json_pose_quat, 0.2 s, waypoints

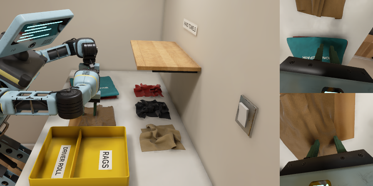R 455 -4 25, -5 1 -100, -100 0 5, 47. L 447 195 107, 0 1 -100, -100 1 0, 20. Base. Camera 562 -1191 661, 12 91 -40, 99 -11 5
{"right": {"position": [0.455, -0.004, 0.025], "rotation": [0.014, 0.706, -0.708, -0.018], "gripper": 0.047}, "left": {"position": [0.447, 0.195, 0.107], "rotation": [0.002, -0.705, 0.710, 0.005], "gripper": 0.020}, "base": [0.000, 0.000, 0.000]}

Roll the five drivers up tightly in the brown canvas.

{"right": {"position": [0.462, -0.004, 0.023], "rotation": [0.018, 0.706, -0.708, -0.023], "gripper": 0.042}, "left": {"position": [0.448, 0.194, 0.107]}}
